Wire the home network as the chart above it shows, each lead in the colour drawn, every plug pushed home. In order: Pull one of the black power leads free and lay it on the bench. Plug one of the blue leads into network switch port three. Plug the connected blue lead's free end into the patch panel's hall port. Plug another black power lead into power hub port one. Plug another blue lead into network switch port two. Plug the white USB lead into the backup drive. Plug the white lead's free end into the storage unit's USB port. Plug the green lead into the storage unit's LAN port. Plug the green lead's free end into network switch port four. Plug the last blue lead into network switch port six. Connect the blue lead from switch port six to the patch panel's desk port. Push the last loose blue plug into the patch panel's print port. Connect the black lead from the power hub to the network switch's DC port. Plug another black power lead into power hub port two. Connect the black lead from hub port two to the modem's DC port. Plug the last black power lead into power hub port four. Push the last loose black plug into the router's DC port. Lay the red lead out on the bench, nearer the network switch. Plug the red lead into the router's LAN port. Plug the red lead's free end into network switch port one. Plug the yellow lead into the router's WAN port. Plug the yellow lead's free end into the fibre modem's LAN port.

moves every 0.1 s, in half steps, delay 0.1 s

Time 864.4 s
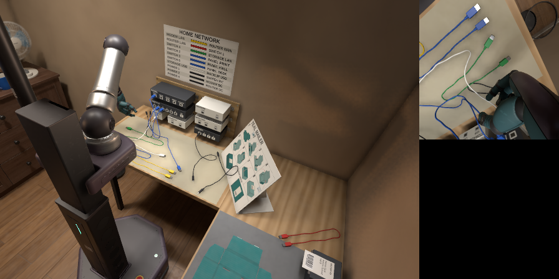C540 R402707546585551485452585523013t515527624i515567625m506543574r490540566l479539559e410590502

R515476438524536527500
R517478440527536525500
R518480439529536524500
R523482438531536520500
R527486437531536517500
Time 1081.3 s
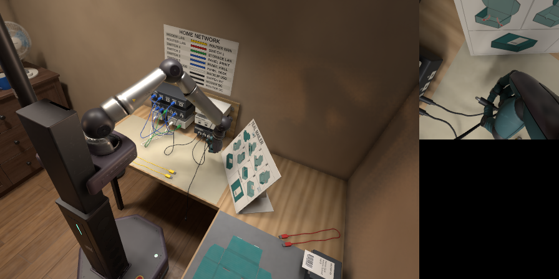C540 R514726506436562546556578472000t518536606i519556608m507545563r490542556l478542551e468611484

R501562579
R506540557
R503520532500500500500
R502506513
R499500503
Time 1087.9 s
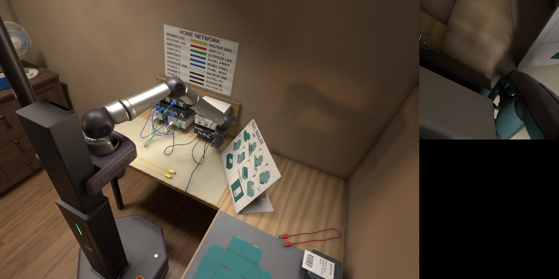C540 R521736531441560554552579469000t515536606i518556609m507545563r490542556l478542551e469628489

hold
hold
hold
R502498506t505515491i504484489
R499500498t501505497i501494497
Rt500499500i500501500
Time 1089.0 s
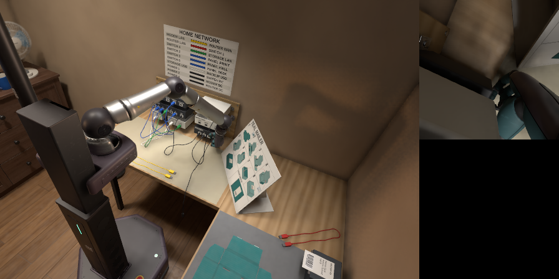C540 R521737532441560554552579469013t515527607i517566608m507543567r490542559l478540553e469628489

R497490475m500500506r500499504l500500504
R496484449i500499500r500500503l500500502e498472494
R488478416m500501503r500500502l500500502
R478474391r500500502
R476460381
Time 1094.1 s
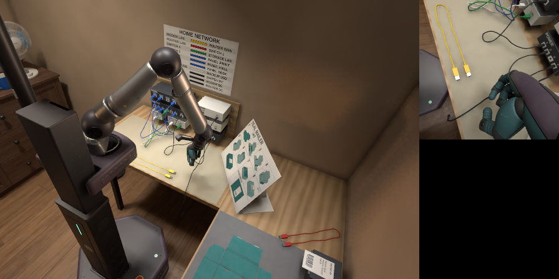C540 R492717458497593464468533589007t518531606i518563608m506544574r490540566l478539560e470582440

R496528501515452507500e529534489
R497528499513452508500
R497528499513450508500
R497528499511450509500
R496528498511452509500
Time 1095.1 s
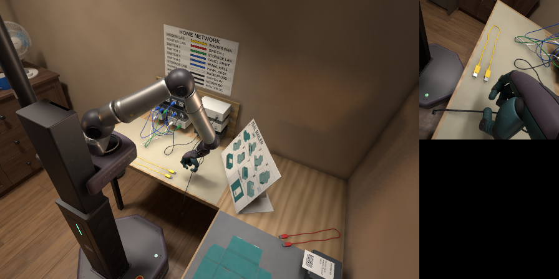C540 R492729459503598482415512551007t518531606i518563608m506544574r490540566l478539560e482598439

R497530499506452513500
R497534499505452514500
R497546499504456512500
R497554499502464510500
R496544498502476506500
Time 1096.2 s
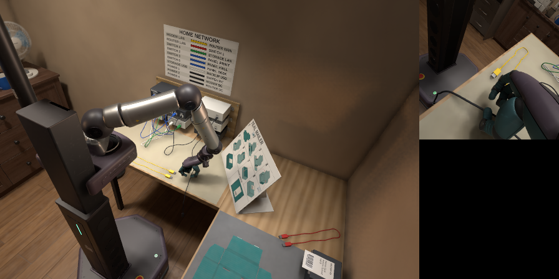C540 R491741459498599486401500513007t518531606i518563608m506544574r490540566l478539560e487612444

R497500478
R496504456
R497512432
R496522427e508512470
R496532445e510522479
R496536469e510530493
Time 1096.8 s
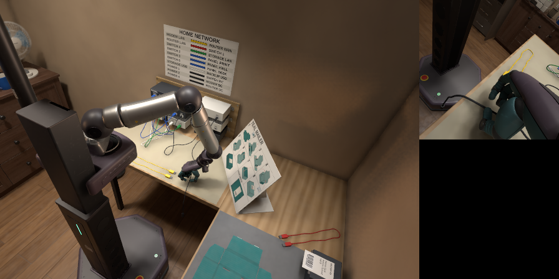C540 R491744449498599487401500513007t518531606i518563608m506544574r490540567l478539560e488613439

R496528488
R498516497
hold
hold
hold
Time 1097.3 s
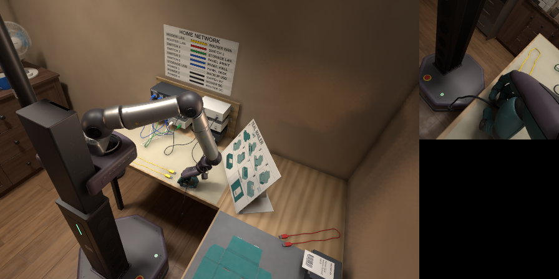C540 R490748447498599486401500513007t518531606i518563608m506544574r490540566l478539560e489617439

Rt500505500i500495500
hold
Ri501495500
Ri501495500
R499498498t500501500i501495500
Rt500501500i500495500
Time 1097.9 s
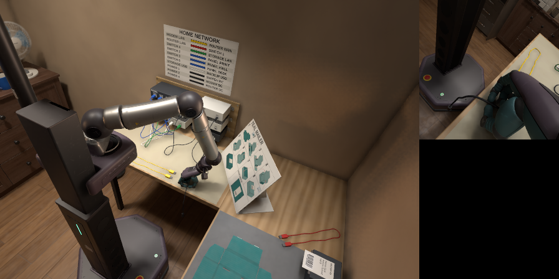C540 R490748447498599486401500513000t518536606i519556608m506544574r490540566l478539560e489617439

Rt500497500i500495500
Ri501495499
Ri501495498
Rt500503499i500498499r500500499
Rt500506498i500497498m500500498r500500498l501500498
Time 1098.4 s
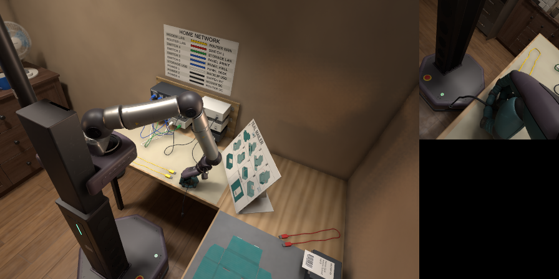C540 R490748447498599486401500513000t518533606i520550608m506544574r490540566l478539560e489617439

Rt500508497i501495496m500500497r500500497
Ri501494496m500500497r500500497l501500497
Rt501507497m500500497r500500497
Rm500500497r500500497l501500498
Rm500500497r500500497l500500498
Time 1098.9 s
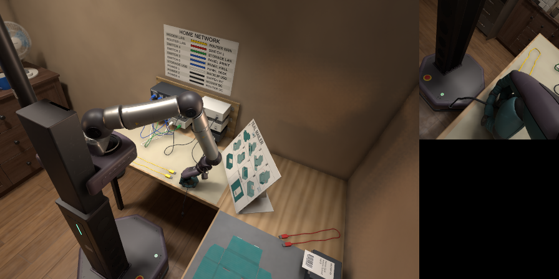C540 R490748447498599486401500513000t518537606i519550607m507544570r490540562l479539557e489617439

Rm500500497r500500497l500500498
Rm500500497r500500497l500500498
Rm500500497r500501497l500501498
Rm500500497l500501498
Rm500500497l500501498
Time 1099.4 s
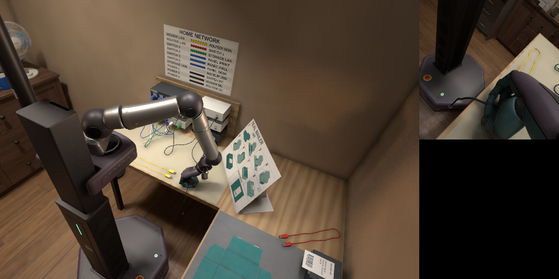C540 R490748447498599486401500513000t518537606i519550607m507544565r490540558l479540553e489617439

Rm500501498r499501499
Rl500501499
Rr500501499l500501499
Rr500501499
Rt501505498i501496497r500501500
Rt500501499i500502499m500501503r500500503l501499503
Rt500497500i499509500m500499506r500498508l501498507
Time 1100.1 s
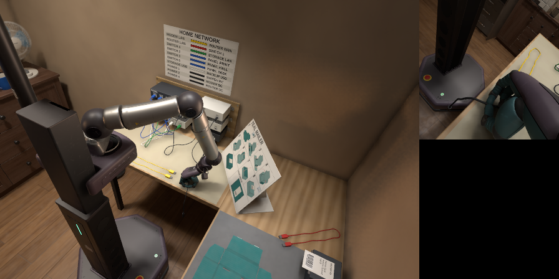C540 R490748447498599486401500513000t518537606i520551607m507545564r490542557l478541552e489617439

Rt500495501i498511501m500497509l500498505
Rt500495501i498510501m499499507r500500504
Ri499504501m499500505r500500502l500500502
Rt500499500i500501500r500500502
hold
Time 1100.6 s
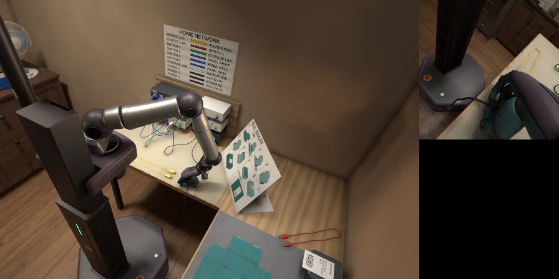C540 R490748447498599486401500513006t517532606i518563608m506543573r490540564l478540558e489617439

Rr500500501l501500501
hold
R497500499
R497502499
R497504499
R499506498
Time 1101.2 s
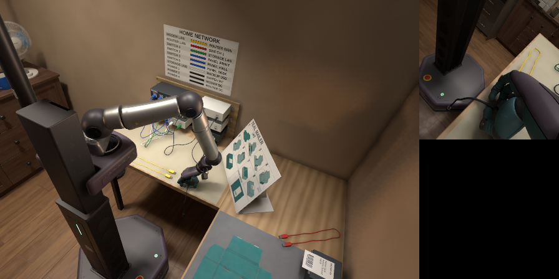C540 R490748447498599486401500513006t517532606i518563608m506543574r490540566l479540559e489617439

R499508498
hold
R497504499
R497502499
hold
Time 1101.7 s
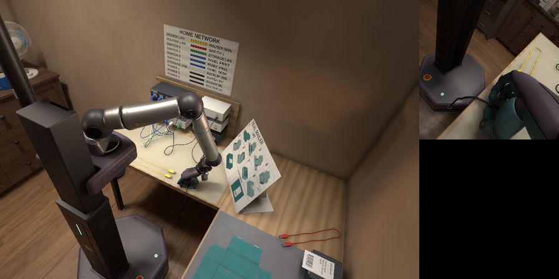C540 R490750447498599486401500513006t517532606i518562608m506543574r490540566l479540559e489618439

hold
hold
Ri500499500
Rt500505500i500495500
hold
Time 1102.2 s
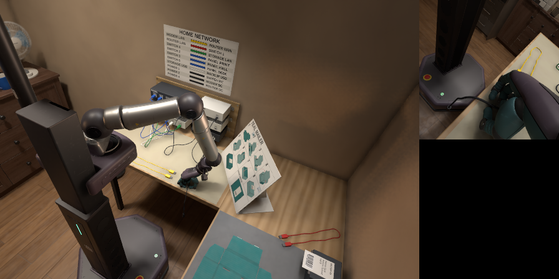C540 R490750447498599486401500513004t517533606i518561608m506543574r490540566l479540559e489618439

Ri500495500
Ri500495500
Ri500495500
Rt500496500i500495500
Ri500495500
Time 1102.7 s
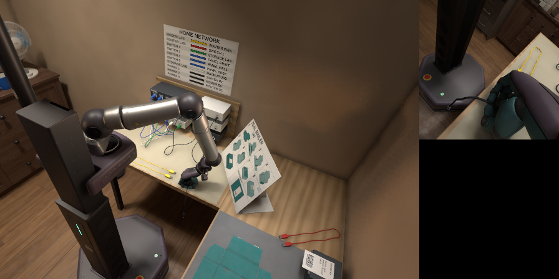C540 R490750447498599486401500513000t517536606i519554608m506543574r490540566l479540559e489618439

Ri501495499
Ri501496499
Rt500501500i500499500
Rt500504499i500498499m500500499r500500499l500500499
Rt501507498i501496497m500500497r500500497l500500497
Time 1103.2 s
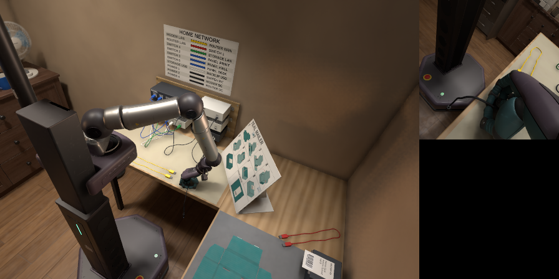C540 R490750447498599486401500513000t517535606i519549607m506543574r490540566l479540559e489618439

hold
Rt501505498i501495497m500500497r500500497l501500498
Rm500500497r500500497l501501498
Rt501505499m500500497l500500498
Rm500500497r500500497l500500498
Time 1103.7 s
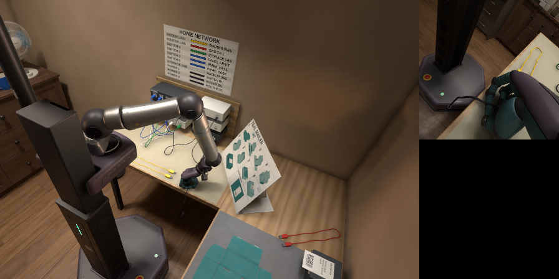C540 R490750447498599486401500513000t517537605i522548606m506544569r490540561l479540555e489618439

Rt501505498m501500497l500500498
Rt501505498i499495497m501500497r500501497l500501498
Rm500500497l500501498
Rt501506498m500500497r500501498
Ri501495497m500501498l500501499
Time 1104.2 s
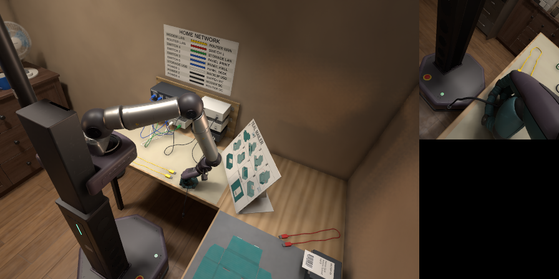C540 R490750447498599486401500513000t517538605i520548606m507544564r490541557l479541552e489618439

Rr499501499
Rm500501499
Ri501494496r500501499
Rr500502499
hold
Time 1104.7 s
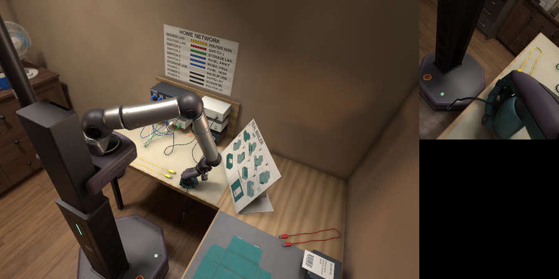C540 R490750447498599486401500513000t517538606i520548607m507545563r490542556l478542551e489618439

hold
hold
hold
R500472500
R501444502
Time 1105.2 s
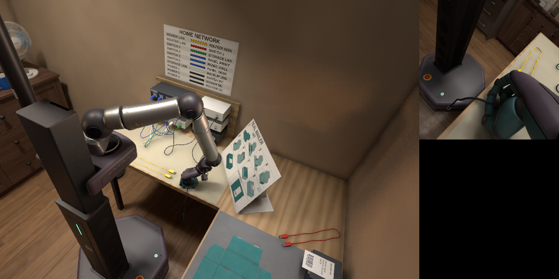C540 R490750447498599486401500513000t517538606i520548607m507545563r490543556l478542551e489618439

R506406505
R507382510
R512366514
R514364517500502500500
R515378519500512500500
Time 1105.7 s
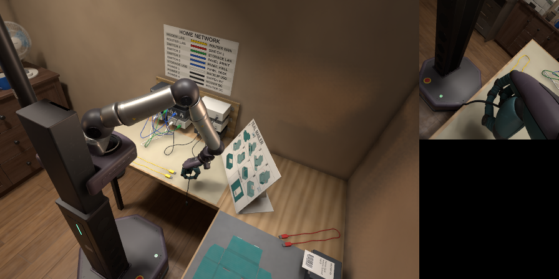C540 R493727449499599487401500513000t517538606i520548607m507545563r490543556l478542551e483600438

R514400520498524501500
R511426516499536503500e475456488
R511448512501544502500
R508462509500550500500
R507468507500552500500
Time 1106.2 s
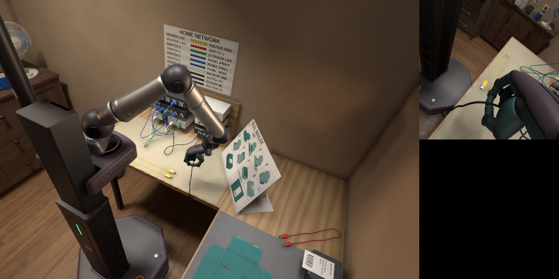C540 R495712452495599487407500536000t517538606i520548607m507545563r490543556l478542551e477590435

R506468508500552500500
R506468508500552500500
R506470508500550500500
R506470508502550499500
R507470507502550499500
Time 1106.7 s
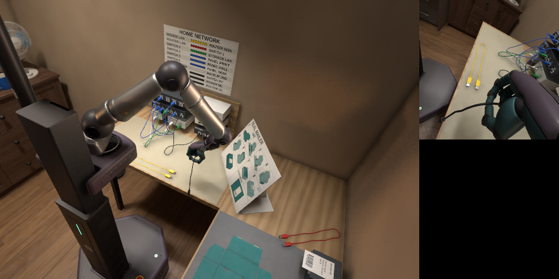C540 R497706454490599489426500567000t517538606i520548607m507545563r490543556l478542551e474585430

R507468507502552499500
R506470508500552500500
R507470510500552500500
R507470510500550500500
R508470509500550500500
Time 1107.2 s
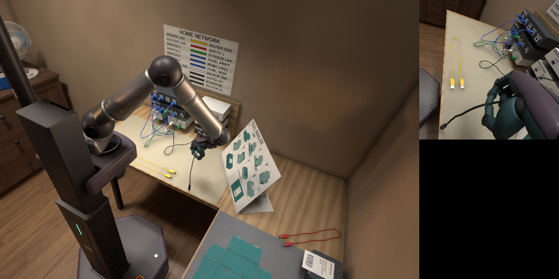C540 R499700457488599493454500589000t517538606i520548607m507545563r490543556l478542551e469580426

R507470510500550500500
R508472509502552499500
R510472510502552499500
R509472513502550499500
R512474514500550500500
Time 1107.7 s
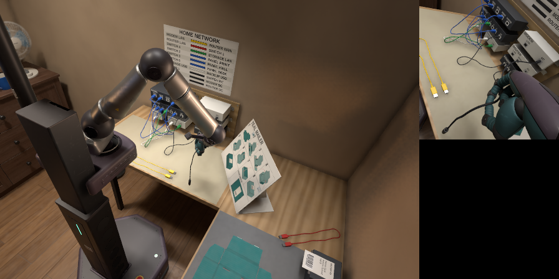C540 R501694459486599499489500599000t517538606i520548607m507545563r490543556l478542551e462574423

R511474516500550500500
R513478515500552500500
R514478517500552500500e468476510
R515484519500552500500e472478512
R516486520500550500500
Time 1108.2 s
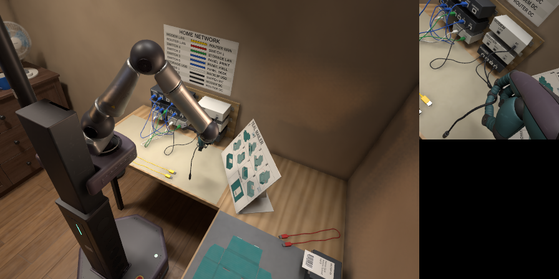C540 R504690463486599503524500597000t517538606i520548607m507545563r490543556l478542551e456569425

R516490520500550500500
R518492522499550498500
R522494528501546497500
R527494535501538497500
R521496527500524500500
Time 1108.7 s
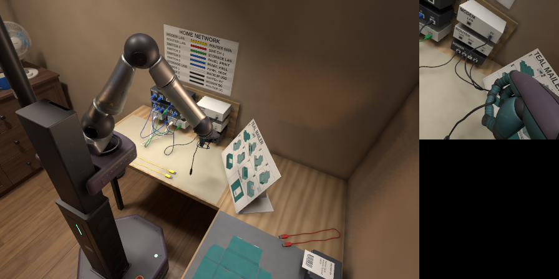C540 R508689468488599508555500584000t517538606i520548607m507545563r490543556l478542551e453566427

R513496515500512500500
hold
hold
hold
hold
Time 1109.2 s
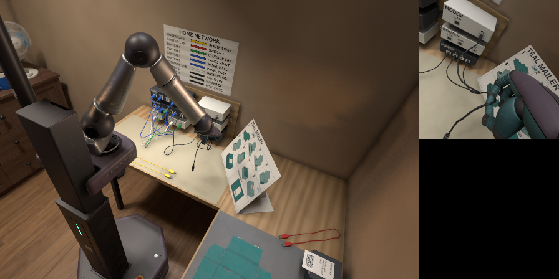C540 R510688470489599508559500581000t517538606i520548607m507545563r490543556l478542551e453566428

hold
hold
hold
hold
hold
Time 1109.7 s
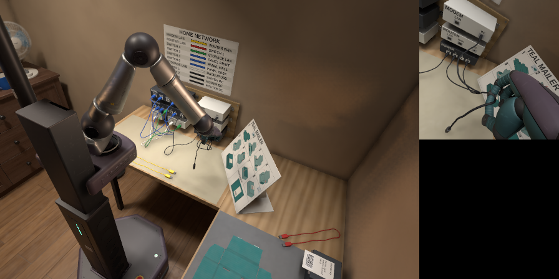C540 R510688470489599508559500581000t517538606i520548607m507545563r490543556l478542551e453566428

hold
hold
hold
hold
hold
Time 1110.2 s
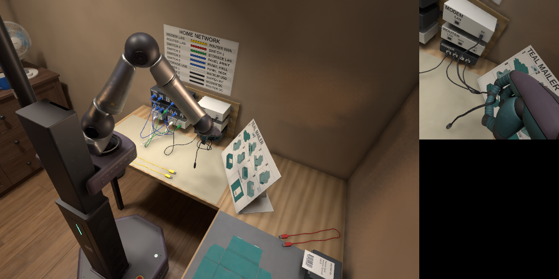C540 R510688470489599508559500581000t517538606i520548607m507545563r490543556l478542551e453566428

hold
hold
hold
hold
hold
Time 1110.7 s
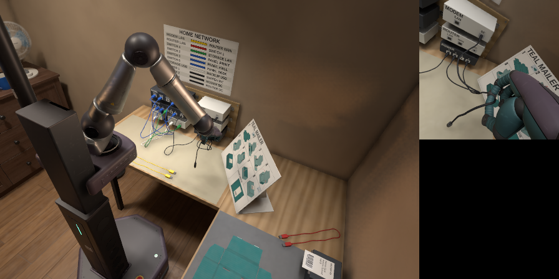C540 R510688470489599508559500581000t517538606i520548607m507545563r490543556l478542551e453566428

hold
hold
hold
hold
R504516512
R511536526
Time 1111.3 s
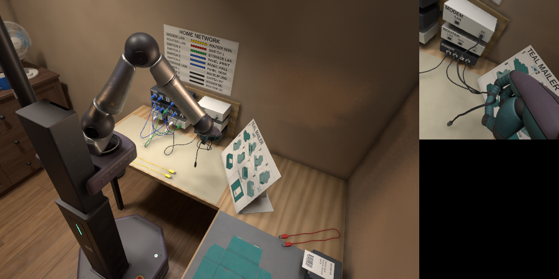C540 R510688470489599508559500581000t517538606i520548607m507545563r490543556l478542551e453566428

R523564537
R536584534
R548596513
R556602490
R560602468
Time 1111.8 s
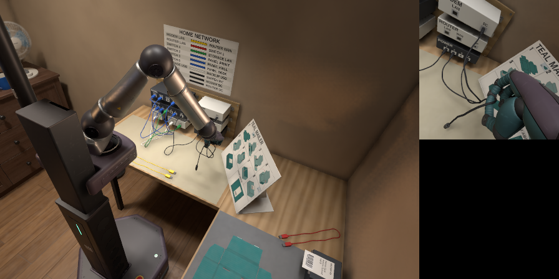C540 R517703476488599508559500581000t517538606i520548607m507545563r490543556l478542551e468579427

R559602459e573594476
R554604455e566596476
R550606453e559598476
R543606453e552600474
R538602457e546598475
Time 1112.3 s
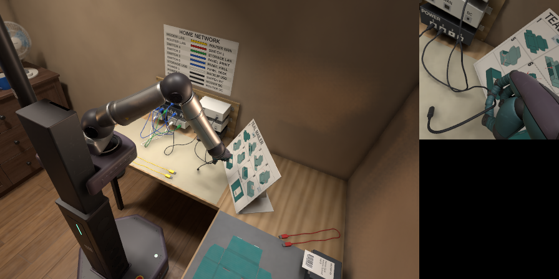C540 R528724468488599508559500581000t517538606i520548607m507545563r490543556l478542551e482599422

R531590464e537588479
R523574470e527572483
R514548481
hold
hold
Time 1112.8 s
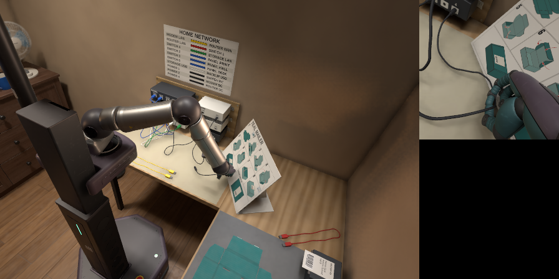C540 R534741461488599508559500581000t517538606i520548607m507545563r490543556l478542551e487612419

hold
hold
hold
hold
hold
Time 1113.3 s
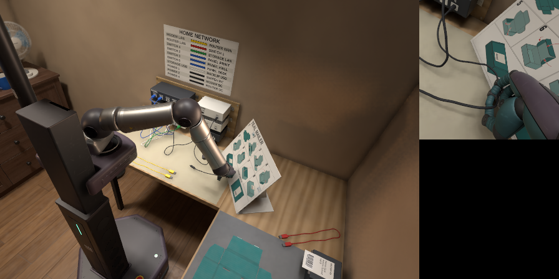C540 R534741461489599508559500581000t517538606i520548607m507545562r490543556l478542551e487612419

hold
hold
Rt501503498i500497497m500500501r500499501
Rt501496501i499507500m500499505r500498504l500499501
Rt500487502i498520501m500499509r500498507l500499504
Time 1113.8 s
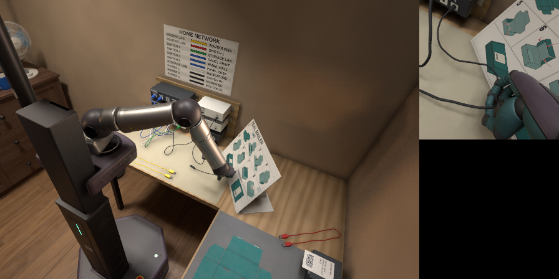C540 R534741461489599508559500581000t517538606i520549607m507545563r490543556l478542551e487612419

Rt500485501i497522501m499501508r500498508l501498507
Rt500488501i497520500m499500507
Rt500495500i498510500m500499505
Rt499498499i499502500m500499502r500500501l500500502
Ri500498500r500500501
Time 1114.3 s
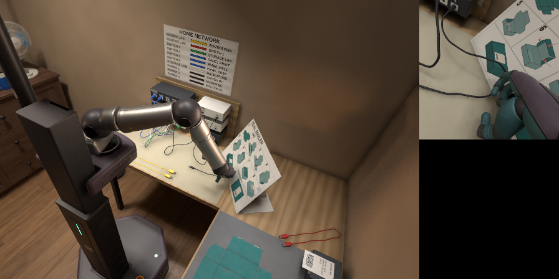C540 R534741461489599508559500581021t517522607i516574607m506544575r490540565l479540558e487612419

Ri500498500
hold
hold
hold
R499492498
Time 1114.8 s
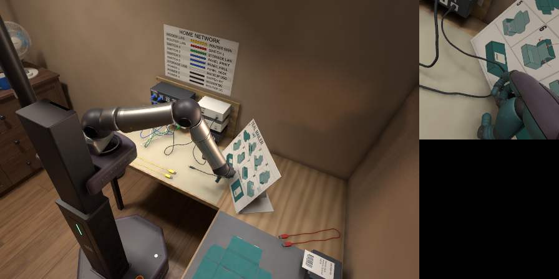C540 R534741461489599508559500581021t516522606i517572607m506544574r490540566l479540559e487612419

R499486498
R499474498
R498462501
R498462501
hold
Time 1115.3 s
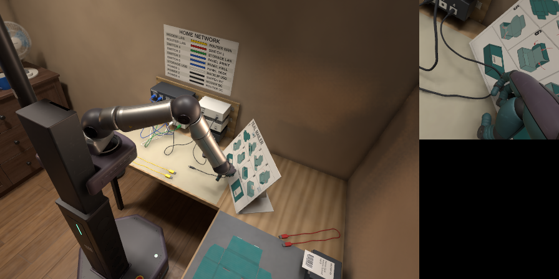C540 R535736461489599508559500581021t516522606i517572607m506544574r490540566l479540559e486608420

R497488499
hold
hold
R480496509501498502500t501504500i501495500
R460496520502496503500
R433494537507490510500t501504500i501495500
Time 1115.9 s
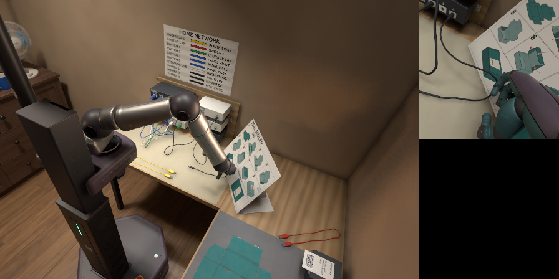C540 R533735462488599508559500581018t517524606i517570607m506544574r490540566l479540559e485606420

R415494547510486515500i500496500
R401494554513482518500t500502500
R395494556512480521500t500502500e498492521
R393500557512480521500t500499500e503500525
R399512555512480521500t500501499i500496499m500500498r500500499l500500499
